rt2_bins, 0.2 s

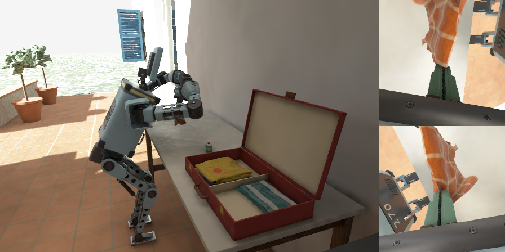R 368 -47 1057, -23 30 -93, 92 -24 -30, 2. L 397 72 1057, -32 -3 -95, -92 24 30, 2. Base. Camera -104 -1738 1480, 30 90 -31, 95 -32 -3

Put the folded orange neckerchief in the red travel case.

0 123 125 130 128 131 141 255 117 126 130 128 131 141 255 128 128 128
